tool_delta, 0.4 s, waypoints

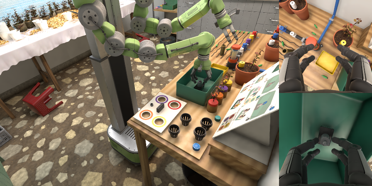R 302 636 853, 0 100 0, -90 0 43, 33, tips 18 -24 146, 18 25 147, -18 25 146, -18 -25 147. L 517 454 1023, 53 84 -13, -23 -1 -97, 61, tips 19 39 147, 18 -39 147, -18 -39 147, -18 39 147. Base. Camera 707, -7 63 77, 99 11 0

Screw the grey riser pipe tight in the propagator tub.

R508514501500500391500i500500500m500499500r500500500 L500500500500500500499t500499500i500500500m500500500r500501500 B500500500
